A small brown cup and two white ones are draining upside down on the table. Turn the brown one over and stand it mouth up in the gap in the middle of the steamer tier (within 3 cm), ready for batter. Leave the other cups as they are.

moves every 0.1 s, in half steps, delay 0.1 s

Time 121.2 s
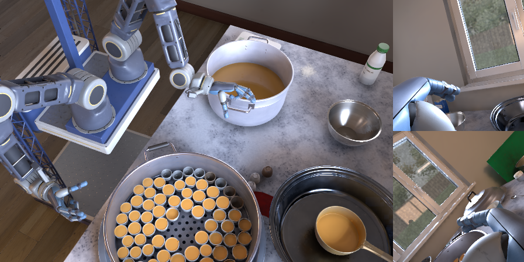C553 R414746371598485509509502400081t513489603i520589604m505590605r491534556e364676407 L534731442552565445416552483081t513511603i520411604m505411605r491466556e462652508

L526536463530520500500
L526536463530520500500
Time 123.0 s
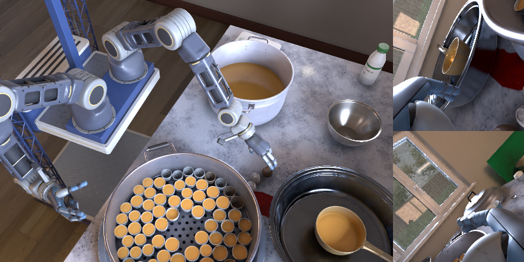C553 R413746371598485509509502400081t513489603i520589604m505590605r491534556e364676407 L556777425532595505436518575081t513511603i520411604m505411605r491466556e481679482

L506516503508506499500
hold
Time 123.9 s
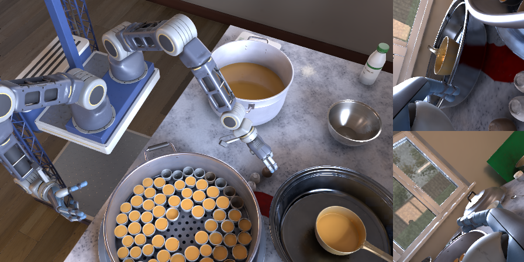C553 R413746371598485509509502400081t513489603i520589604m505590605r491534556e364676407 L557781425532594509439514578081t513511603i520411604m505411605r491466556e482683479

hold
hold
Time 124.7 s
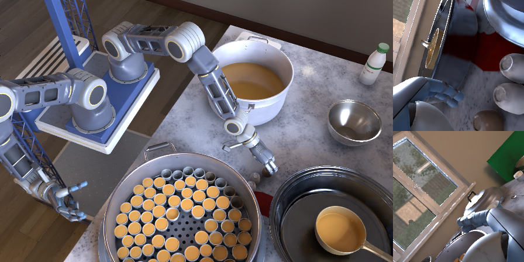C553 R414746371598485509509502400081t513489603i520589604m505590605r491534556e364676407 L561793427532594509439514578061t513497605i520424606m505423605r491466555e488690480

L513542506t501485499i500510500m500508500r500500498
L510530503t499507500i500497500m500499501r500500501
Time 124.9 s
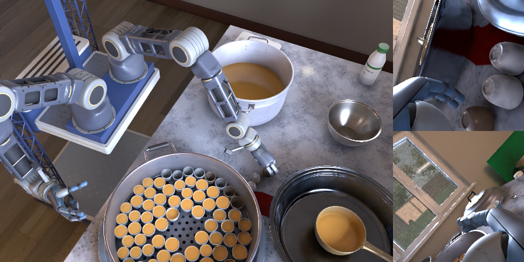C553 R413746371598485509509502400081t513489603i520589604m505590605r491534556e364676407 L563799428532594509439514578047t513488605i520430606m505427605r491466554e492697480

L506514503m500498500
Lm500497500
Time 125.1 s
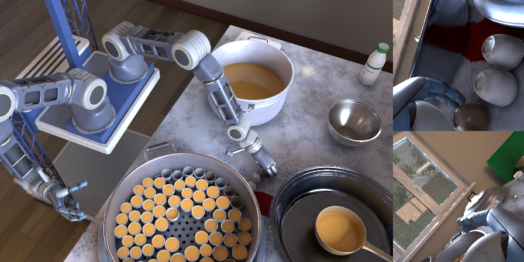C553 R413746371598485509509502400081t513489603i520589604m505590605r491534556e364676407 L564801428532594509439514578047t513488605i520429606m505428606r491466554e493699480

hold
hold
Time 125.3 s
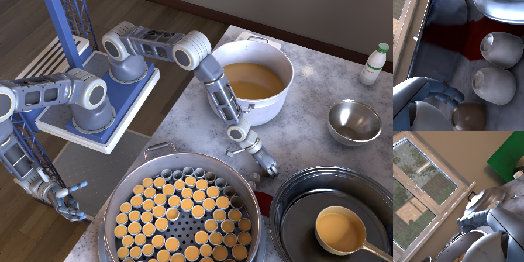C553 R413746371598485509509502400081t513489603i520589604m505590605r491534556e364676407 L564801428532594509439514578056t512495605i520426606m505426605r491466555e493699480

Lt500495500i500505500m500506500
Lt500490500i500511500m500512500
Lt500490500i500511500m500512500
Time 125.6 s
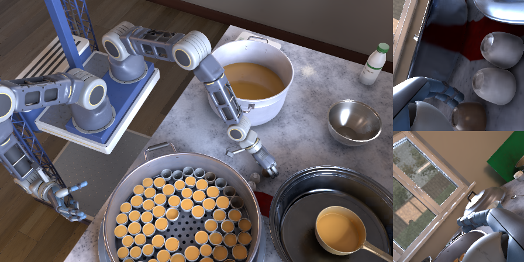C553 R414746371598485509509502400081t513489603i520589604m505590605r491534556e364676407 L564801428532594509439514578052t512493605i520428606m505429605r491466555e493699480

Lt500490500i500511500m500512500
Lt500490500i500508500m500505500
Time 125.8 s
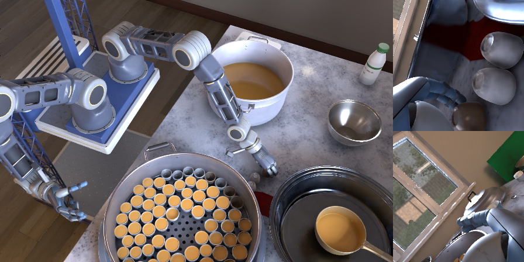C553 R414746371598485509509502400081t513489603i520589604m505590605r491534556e364676407 L564801428532594509439514578040t512487605i520435606m505436606r491466555e493699480

Lt500491500i500506500m500506500
Lt501499499i500502499m500502499
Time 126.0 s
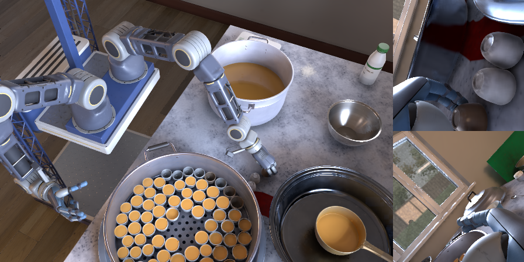C553 R414746371598485509509502400081t513489603i520589604m505590605r491534556e364676407 L564801428532594509439514578031t512483605i520439606m505440606r491466555e493699480

Lt501495498i499504498m500504498r500500499
Lt502490497i499506498m500506497r500500497
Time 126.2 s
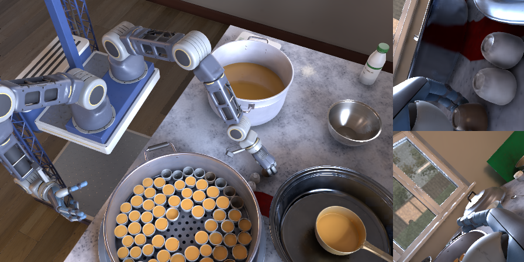C553 R414746371598485509509502400081t513489603i520589604m505590605r491534556e364676407 L564801428533594509439514578030t512483605i520440606m505441606r491466555e493699480

Lt501488497m500505498
Lt501488498
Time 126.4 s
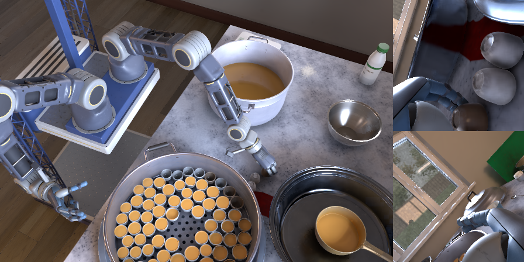C553 R414746371598485509509502400081t513489603i520589604m505590605r491534556e364676407 L564801428532594509439514578029t512483604i520441605m505442605r491466554e493699480

Li500506499r500500498
Lr500500498
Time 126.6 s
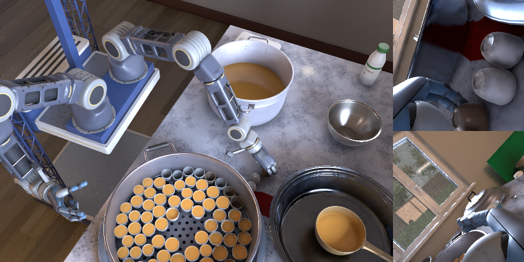C553 R414746371598485509509502400081t513489603i520589604m505590605r491534556e364676407 L564801428532594509439514578029t513483604i520440605m505442605r491466552e493699480

Lr500500498
hold
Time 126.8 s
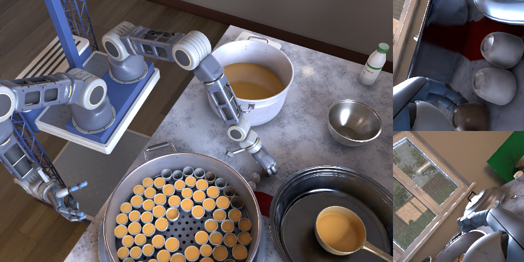C553 R414746371598485509509502400081t513489603i520589604m505590605r491534556e364676407 L564801428532594509439514578029t513483604i520441605m505442605r491466551e493699480

R500498502 L498496502i499506499r500499498
R509500505504496503500 L498486502
R521500511509492507500 L500472502
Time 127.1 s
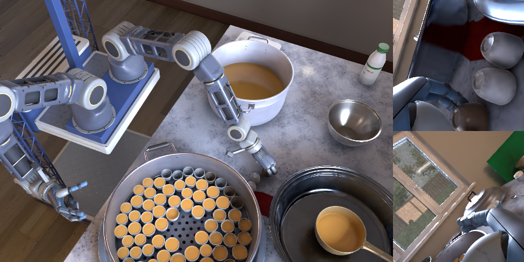C553 R414746371598485509509502400081t513489603i520589604m505590605r491534556e364676407 L564801428532594509439514578029t513483604i520441605m505442605r491466550e493699480

R530500515514490512500 L500458502r500499498
R538498518518486515500 L500448502500498500500
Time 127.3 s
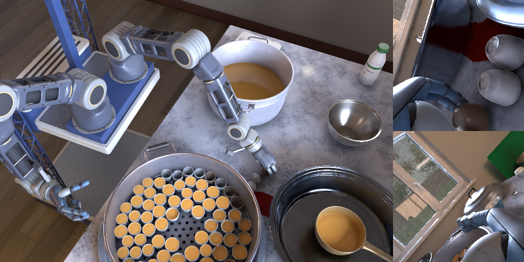C553 R416746372599487511512506401081t513489603i520589604m505590605r491534556e366675407 L564799428533594509439514578029t513483604i520441605m505442605r491465549e493697481

R545500521522482515500 L499438504497496504500t501489498i499507499m500505500r500499498
R551500524524480518500 L499434508495496509500
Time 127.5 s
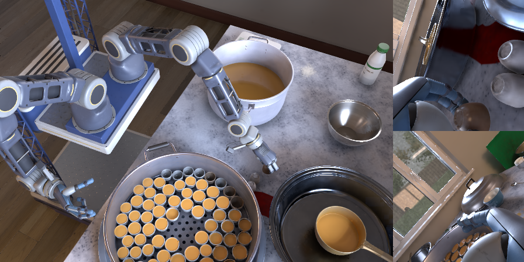C553 R420746374598491515516513402081t513489603i520589604m505590605r491534556e370671408 L564793428532594509438514578027t513481604i520441605m505443604r491464548e491693481

R553500524524480518500 L499442510490494515500
R553500524524480518500 L498456512487492520500
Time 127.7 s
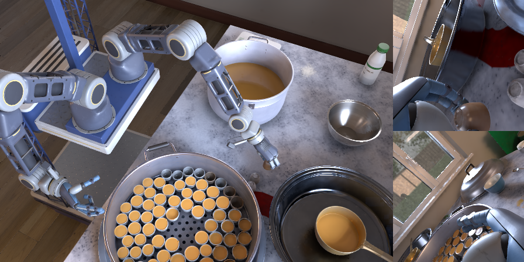C553 R427747377597497523523525406081t513489603i520589604m505590605r491534556e377665411 L564785429528596507436513576027t513482604i520441605m505443606r491464547e489687485

R553502522526480518500 L500464512487490522500
R553502522526480518500 L502466512487490522500
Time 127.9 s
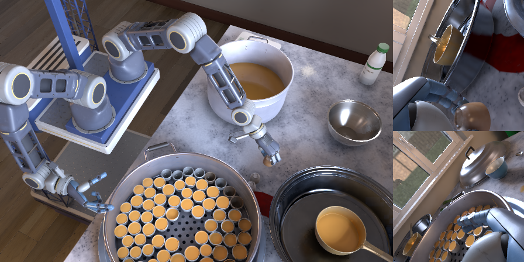C553 R433747380595501530528535411081t513489603i520589604m505590605r491534556e382662413 L564781430520598503433512573027t513482604i520441606m505443606r491464547e490684488

R555502524526480516500 L500468514485490522500
R557502525526480516500 L500468516485490520500
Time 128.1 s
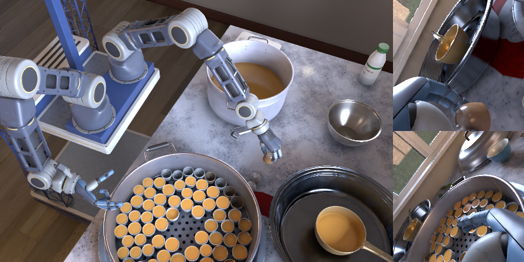C553 R439748382593503538532546417081t513489603i520589604m505590605r491534556e387660414 L564778431512599498429510570027t513482604i520441606m505443606r491464547e492683492

R557502525526482514500 L500470516487490520500
R559502525528482514500 L500472516487490522500
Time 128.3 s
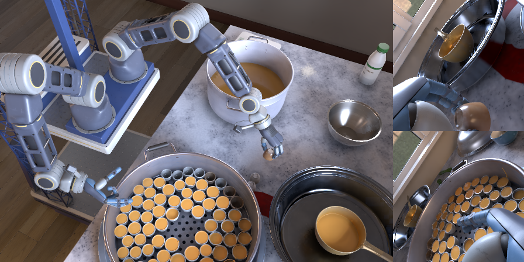C553 R443748384590504543535553423081t513489603i520589604m505590605r491534556e389659415 L564775432506600494427509567027t513482604i520441606m505443606r491464547e492682494

R561502527528482514500 L497470518485490522500
R563504528528482514500 L499470522485490522500e504488527
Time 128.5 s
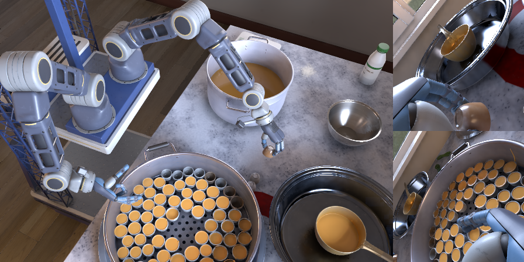C553 R450749387587504549536563431081t513489603i520589604m505590605r491534556e394659415 L563773434499599490424506564027t513482604i520441606m505443606r491464547e493681497

R563504528528482514500 L499472522487490522500e503490523
R565504528528484514500 L499474520487490520500
